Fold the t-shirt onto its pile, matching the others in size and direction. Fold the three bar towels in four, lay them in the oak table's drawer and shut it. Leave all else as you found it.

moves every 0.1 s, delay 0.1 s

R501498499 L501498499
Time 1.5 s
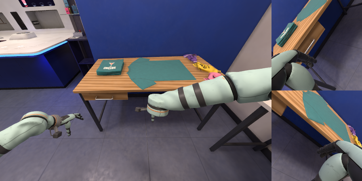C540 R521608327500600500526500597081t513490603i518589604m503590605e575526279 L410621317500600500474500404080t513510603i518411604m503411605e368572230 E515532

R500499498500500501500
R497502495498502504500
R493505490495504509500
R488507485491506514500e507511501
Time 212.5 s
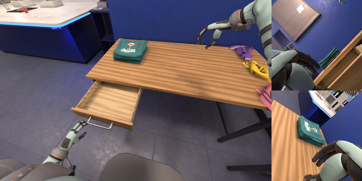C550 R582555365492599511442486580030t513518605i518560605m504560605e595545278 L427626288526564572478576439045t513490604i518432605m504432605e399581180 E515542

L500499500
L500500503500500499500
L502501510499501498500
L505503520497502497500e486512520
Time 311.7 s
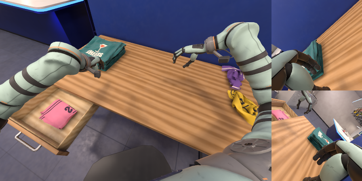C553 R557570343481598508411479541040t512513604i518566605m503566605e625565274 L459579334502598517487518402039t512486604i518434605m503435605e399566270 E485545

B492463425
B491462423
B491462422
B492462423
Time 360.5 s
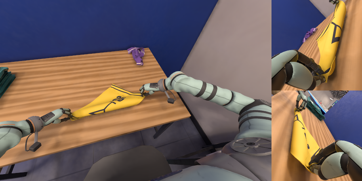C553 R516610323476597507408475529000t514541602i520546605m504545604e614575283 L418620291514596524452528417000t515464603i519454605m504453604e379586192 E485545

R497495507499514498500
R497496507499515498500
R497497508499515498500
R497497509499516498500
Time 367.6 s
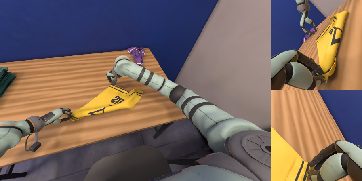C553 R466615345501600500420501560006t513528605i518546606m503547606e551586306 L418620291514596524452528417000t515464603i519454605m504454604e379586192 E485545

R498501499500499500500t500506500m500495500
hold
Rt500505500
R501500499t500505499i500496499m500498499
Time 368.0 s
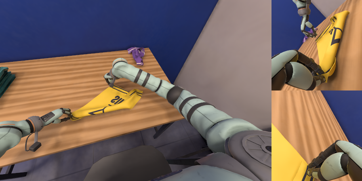C553 R464616345501600500418501557000t513533605i518543606m503542606e550586306 L418620291514596524452528417000t515464603i519454605m504454604e379586192 E485545

R500506499t501510496i499493497m501497498
R500513499t501508497 Lm500505498
R501515498t500503499i499497499m500499500
R501514499t500503499
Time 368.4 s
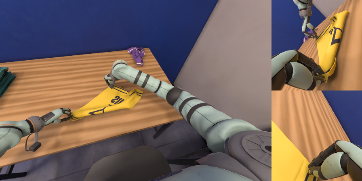C553 R464621345501600500418501558000t513535604i518542605m504541605e550588304 L418620291514596524452528417000t515464603i519454605m504454604e379586192 E485545

R504509505
R508502511t501507498i500491497m500497499
R510499513t502515494i499486494m501495497
R510499514t503521490i498483492m501493496
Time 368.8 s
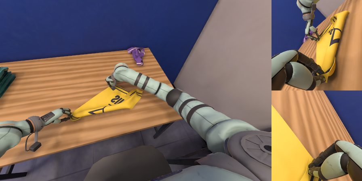C553 R465624348501600500418501558000t512535604i518541605m503540605e551588305 L418620291514596524452528417000t515464603i519454605m504454604e379586193 E485545

R510499513t503521490
R510499513
R509498513
R509498513
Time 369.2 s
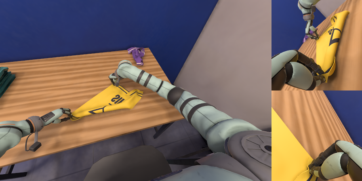C553 R469624354501600500418501558000t511537604i518539605m504539604e552587306 L418620291514596524452528417000t515464603i519454605m504454605e379586192 E485545

R510499514
R510499513
R510499513
R509499513
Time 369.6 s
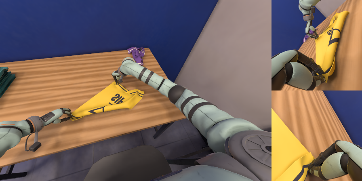C553 R473624360501600500418501558000t511537604i518539605m504539604e553585307 L418620291514596524452528417000t515464603i519454605m504454604e379586192 E485545

R509498513
R509497512
R508489510501503500500t503512495i499492496m500499499
R506479508501507500500t502504499i500499499m500502500
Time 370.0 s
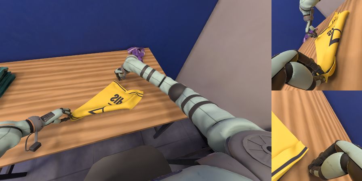C553 R477624366501600500419501558000t511537604i518539605m504539604e553583308 L418620291514596524452528417000t515464603i519454605m504454604e379586192 E485545

R503477504499510499500t501492501i500510501m499511501
R499479500498511499500t500496501i500506501m499505501
R496482497498512498500t500492501i500508501m499509501
R493485495498512497500t500497500i500503500m500503500
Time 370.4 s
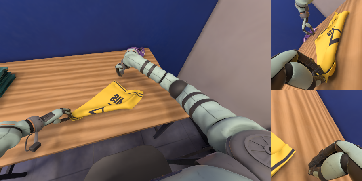C553 R477615368502600498428503570001t512533604i519546606m503546605e552579310 L418620291514596524452528417000t515464603i519454605m504454604e379586192 E485545

R491489493498511498500t501493500i499507500m500507500
R492494492498508499500t501489500i499511500m500511500
R495496494499504499500t501484500i499516500m500515500
Rt500484500i500516500m500516500
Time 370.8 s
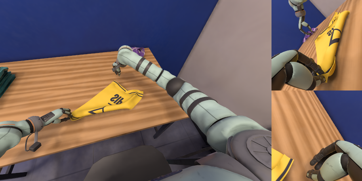C553 R473611365504600494439507579018t513524605i518555606m503555605e548577310 L418620291514596524452528417000t515464603i519454605m504454604e379586192 E485545

Rt500488500
hold
Rt500497500
hold
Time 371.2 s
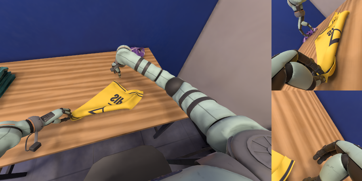C553 R473611365505600494440507579046t513510605i518568606m503569605e547577310 L418620291514596524452528417000t515464603i519454605m504454604e379586192 E485545

R500499499
R494501494502500501500
R487503489503499502500
R482507486504497503500
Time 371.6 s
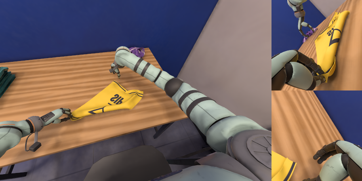C553 R470612363503600497439505579046t513510605i518568606m503569605e546578309 L418620291514596524452528417000t515464603i519454605m504454604e379586192 E485545

R480511485504497504500
R482514487504497504500
R484516489504498504500
R488517491504499503500
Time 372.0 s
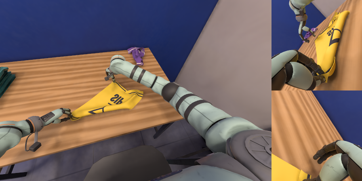C553 R461619358498600503436496577046t513510605i518569606m503569605e544583306 L418620291514596524452528417000t515464603i519454605m504454604e379586192 E485545

R493516495503500502500
R501509502
R507502507500500501500
R510499510
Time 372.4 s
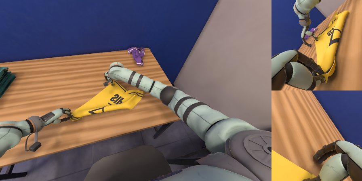C553 R460624359496600505436493576046t513510605i518569606m503569605e543585305 L418620291514596524452528417000t515464603i519454605m504454604e379586192 E485545

R510499511
R510499511
R510499511t498500500 Lm500506497
R510499511
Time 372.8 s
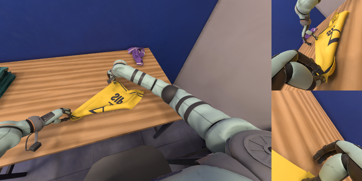C553 R464624364496600505436494577047t515510605i518569606m503569605e545584306 L418620291514596524452528417000t515464603i519454605m504453605e379586193 E485545

R510499511t496501500
R510499511
R510499511
R510499511t496501500
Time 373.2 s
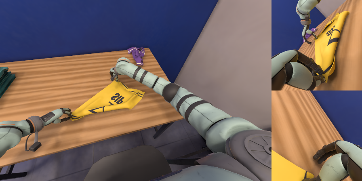C553 R467624369496600505436494577047t514510605i518569606m503569605e546583307 L418620291514596524452528417000t515464603i519454605m503453605e379586193 E485545

R511499511t496501499
R510499511
R509497510
R509490508499502499500
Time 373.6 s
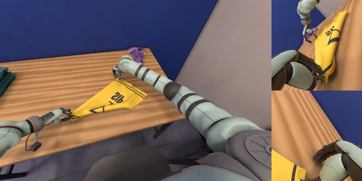C553 R471624374496600505436494577046t512510604i518569606m503569605e547581308 L418620291514596524452528417000t515464603i519454605m503454605e379586192 E485545

R507481504498505498500t499501500
R503477498496507497500t502500501
R499478492494508496500
R496482487494507496500
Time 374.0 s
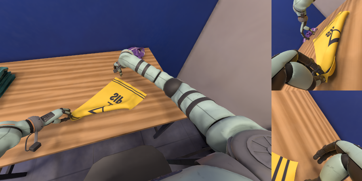C553 R473615373501600499444501583046t512510605i518569606m503569605e545577310 L418620291514596524452528417000t515464603i519454605m503454604e379586192 E485545

R495488485495506496500
R496493489
hold
hold
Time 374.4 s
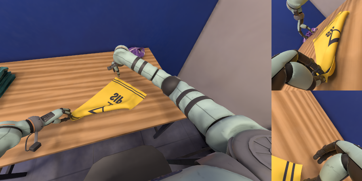C553 R471613369504600494448507585046t512510605i518569606m503569605e543575310 L418620291514596524452528417000t515464603i519454605m503454604e379586192 E485545

hold
R497504497500498500500
R492510494501496501500
R493515494501496501500
R497518496501496501500
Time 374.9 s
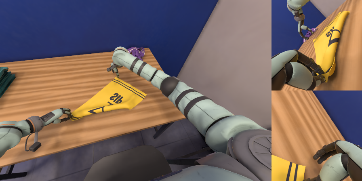C553 R469616368503600495445506583046t512510605i518569606m503569605e541577309 L418620291514596524452528417000t515464603i519454605m503454604e379586192 E485545

R499517498
R501515499
R502509499
R501503499t500502500i500498500m500497500
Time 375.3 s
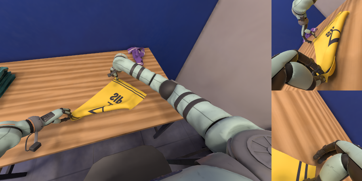C553 R468624367503600496443505582046t512510605i518569606m503569605e541580308 L418620291514596524452528417000t515464603i519454605m503454604e379586192 E485545

R502500498t501505499i500497499m500498499
Rt501512498i500493499m501496499
R502500498t501518497i499487498m501494499
R503499497t501516497i499488498m500493499
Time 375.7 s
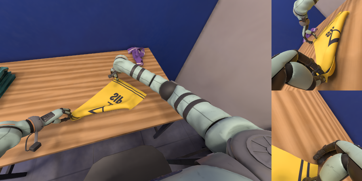C553 R468624367503600496443505582036t513517604i518565605m503566605e541580308 L418620291514596524452528417000t515464603i519454605m503454604e379586192 E485545

R503499497t501515497i500488498m500492499
Rt501509498i500492499m500493499
R502498498t501508498i500493499m500494499
R503498497t499489503i500504502m500501501
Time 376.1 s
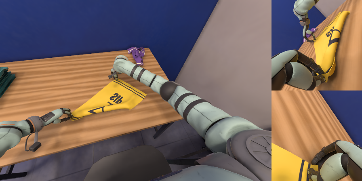C553 R468624366503600496443505582008t514534601i517551603m504557604e542581307 L418620291514596524452528417000t515464603i519454605m503454604e379586192 E485545

Rm500501502
R502498498t498490504i500504502m500501502
R502498497t499499501m500501501
Rt501510498i500495499m500498499
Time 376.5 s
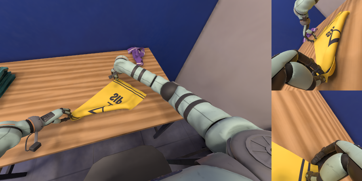C553 R469624366503600496443505582020t513524604i517555605m504557605e543581307 L418620291514596524452528417000t515464603i519454605m503454604e379586192 E485545

R502499498t502517495i500490497m500495498
R502499497t502516495i500490497m500494498
R503498497t501513495i500492497
R503498497t501509496i500493498m500496499e503498502
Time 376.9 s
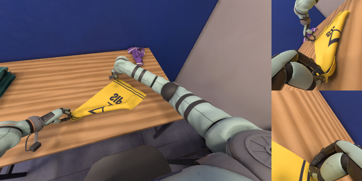C553 R469624365503600496443505582000t514538601i517547603m504553603e544582307 L418620291514596524452528417000t515464603i519454605m503454604e379586192 E485545

R502498497t501508497
Rm500497500
Rt501508497i499492497m500497500
Rt501508497i499491497m500497500
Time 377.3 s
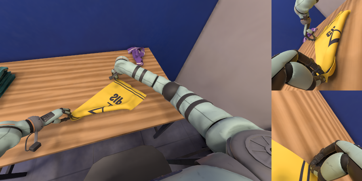C553 R470624364503600496443505582000t513541600i518546604m504549603e545582308 L418620291514596524452528417000t515464603i519454605m503454604e379586192 E485545

Rt501509496
Rm500497499
Rt502510496i499490496m500497499
hold
R502497499 L501497500
R503491498i500489496m500497499 L502492503500501500500
R503484497501501501500t502510495 L502485507499503500500
R504480497502501501500m500496499 L502481510499505500500
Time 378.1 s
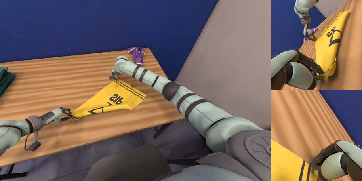C553 R470622364503600496443505582000t512541601i517546604m503548603e546581308 L419618292514596524451528417000t515464603i519454605m503454604e377584195 E485545

R505478497502501501500t503511495i499489495 L502478512500506500500t500483492
R507476497501501501500 L502476514500506501500
R507474497501502501500t503511495 L502475515499506501500
R509472498502502501500 L501474517499505500500e495492527
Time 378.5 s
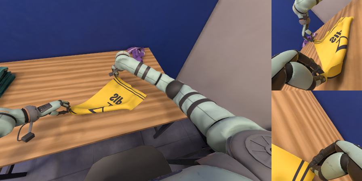C553 R472612363501600499445502583000t512541601i518545604m503547604e550579310 L419608298515596521443526422000t515464603i519454605m503454604e373578205 E485545

R510472498502502501500m501496498 L501473519500504500500
R512472500502503501500 L501471521500504501500
R514470501502504502500 L501470522500504501500
R517470502502504502500 L500471522500505501500
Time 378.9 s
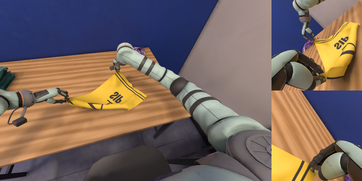C553 R476600363499600502448498586000t512541601i518545604m504547604e555576311 L419596307516597519438525426000t515464603i519454605m503454604e372573217 E485545

R518470503502503501500 L500471523500505501500
R519470504502503501500 L500470524500504500500
R519470505503504501500 L500470524500504500500
R518470504503504501500 L500470524499505501500
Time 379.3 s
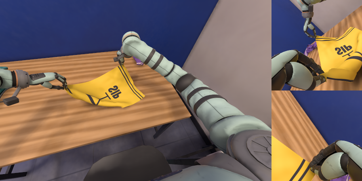C553 R484587365497600506453493588000t512541601i518545604m504547604e560571313 L418584318517597517433524430000t515464603i519454605m503454604e373567231 E485545

R517470504502504501500 L499470524500504501500
R516469504502504501500 L500471524500503501500
R514469503503503502500 L500472523
R512471502503503502500 L500473521500501501500
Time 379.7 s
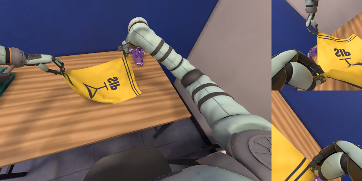C553 R491574367496599510459489590000t512541601i518545604m504547604e564566314 L418572329517597515428522434000t514464603i519454605m503454604e376560245 E485545

R512471502503503501500 L500474520
R511472502503503501500 L500475520501501500500
R509474502503503501500 L500476519501501500500
R508476502503502501500 L500478517500501501500
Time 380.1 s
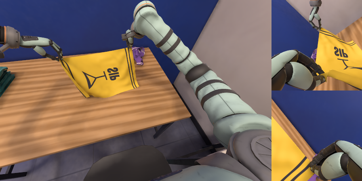C553 R495562369494599515463484591000t512541601i518545604m504547604e566560316 L417561338517598514427522436000t514464603i519454605m503454604e381553255 E485545

R507477502503502501500 L500480515500501501500
R507480501502502501500 L500483513
R505483500502502501500 L500485511501500501500
R503489500 L501490506
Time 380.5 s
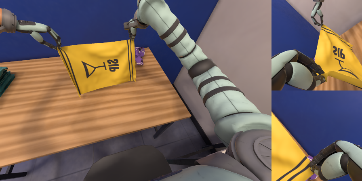C553 R498554370493598519466480592000t512541601i518545604m504547603e567556316 L417554345517598513426521437000t514464603i519454605m503454604e386547262 E485545

hold
L500499499500500500500
R500498498
hold
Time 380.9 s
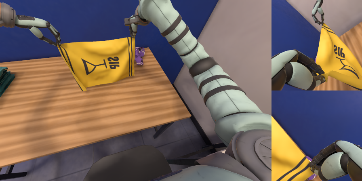C553 R498552370493598520467479592000t512541601i518545604m504547603e567555316 L416552347516598513425521437000t514464603i519454605m503454604e387547263 E485545

L501498498
hold
hold
R501498498
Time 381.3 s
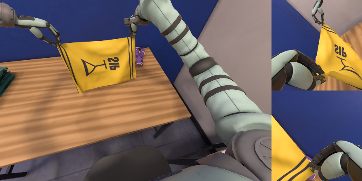C553 R498552370493598520467479592000t512541601i518545604m504547603e567555316 L416552346516598514425521437000t514464603i519454605m503454604e387547263 E485545

hold
hold
hold
hold
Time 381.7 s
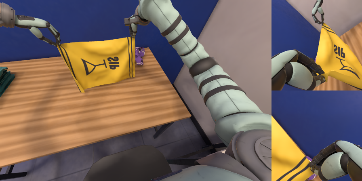C553 R498552370493598520467479592000t512541601i518545604m504547603e567555316 L416552346516598514425521437000t514464603i519454605m503454604e387547263 E485545

hold
hold
hold
hold
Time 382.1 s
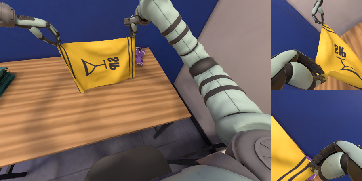C553 R498552370493598520467479592000t512541601i518545604m504547603e567555316 L416552346516598514425521437000t514464603i519454605m503454604e387547263 E485545

hold
hold
hold
hold
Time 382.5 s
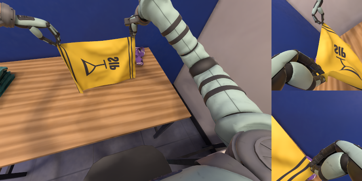C553 R498552370493598520467479592000t512541601i518545604m504547603e567555316 L416552346516598514425521437000t514464603i519454605m503454604e387547263 E485545

hold
hold
hold
hold
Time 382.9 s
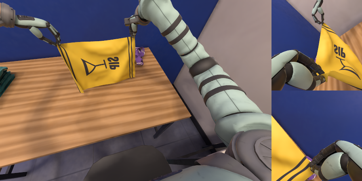C553 R498552370493598520467479592000t512541601i518545604m504547603e567555316 L416552346516598514425521437000t514464603i519454605m503454604e387547263 E485545

hold
hold
hold
hold
hold
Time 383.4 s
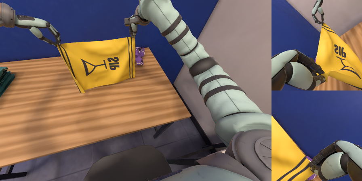C553 R498552370493598520467479592000t512541601i518545604m504547603e567555316 L416552346516598514425521437000t514464603i519454605m503454604e387547263 E485545

hold
hold
hold
hold
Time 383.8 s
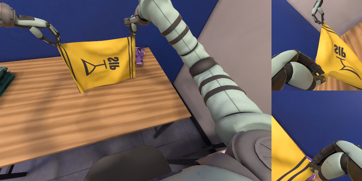C553 R498552370493598520467479592000t512541601i518545604m504547603e567555316 L416552346516598514425521437000t514464603i519454605m503454604e387547263 E485545

hold
hold
L501498499500501500500
L501499499501503501500
